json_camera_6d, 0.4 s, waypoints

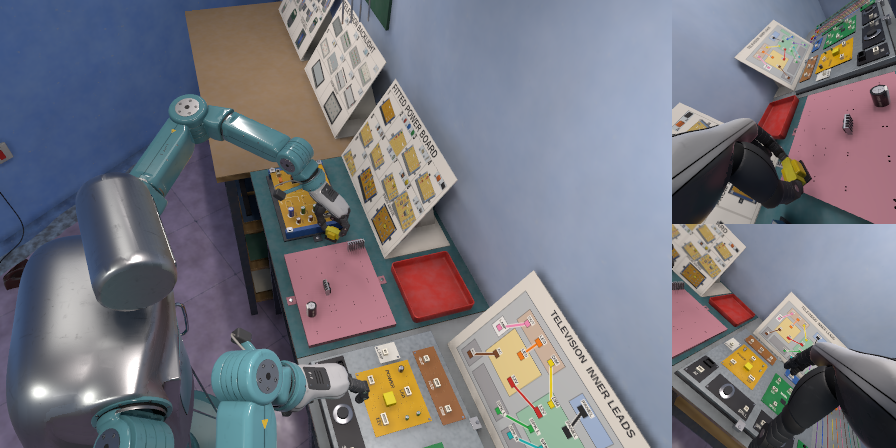R -22 287 799, -3 65 76, 96 -19 20, 96, tips 15 -12 123, 21 106 124, 4 106 125. L -7 14 1253, -1 66 76, -91 -32 27, 18, tips 15 -24 124, 15 -70 125, 6 -44 63. Base. Camera 1916, 3 -65 -76
{"right": {"position": [-0.022, 0.287, 0.799], "rotation": [-0.277, -0.740, 0.613, 0.960, -0.191, 0.203], "gripper": 0.096, "thumb": [0.015, -0.012, 0.123], "index": [0.021, 0.106, 0.124], "middle": [0.004, 0.106, 0.125]}, "left": {"position": [-0.007, 0.014, 1.253], "rotation": [-0.417, 0.684, -0.598, -0.909, -0.320, 0.269], "gripper": 0.018, "thumb": [0.015, -0.024, 0.124], "index": [0.015, -0.070, 0.125], "middle": [0.006, -0.044, 0.063]}, "base": [0.000, 0.000, 0.000]}

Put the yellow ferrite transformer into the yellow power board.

{"right": {"position": [-0.022, 0.287, 0.799], "rotation": [-0.276, -0.740, 0.613, 0.961, -0.191, 0.203], "gripper": 0.096, "thumb": [0.015, -0.012, 0.123], "index": [0.021, 0.106, 0.124], "middle": [0.004, 0.106, 0.125]}, "left": {"position": [-0.025, -0.019, 1.279], "rotation": [0.166, 0.755, -0.634, -0.986, 0.122, -0.112], "gripper": 0.003, "thumb": [0.017, -0.039, 0.121], "index": [0.017, -0.055, 0.121], "middle": [0.006, -0.044, 0.063]}, "base": [0.000, 0.000, 0.000]}
